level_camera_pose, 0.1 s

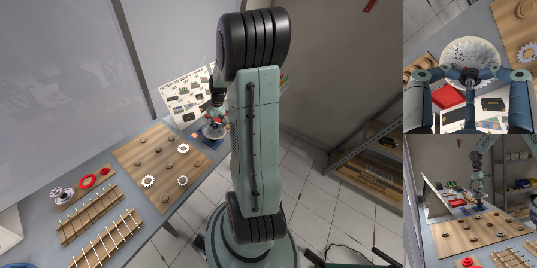R 73 545 548, 0 100 0, -98 0 22, 36, tips 0 -26 132, 23 14 133, -22 14 133. Base. Camera 673, 0 74 67, 100 0 0
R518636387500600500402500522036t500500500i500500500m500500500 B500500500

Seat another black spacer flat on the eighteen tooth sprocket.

R518638387500600500402500522021t500503499i497499499m504499498
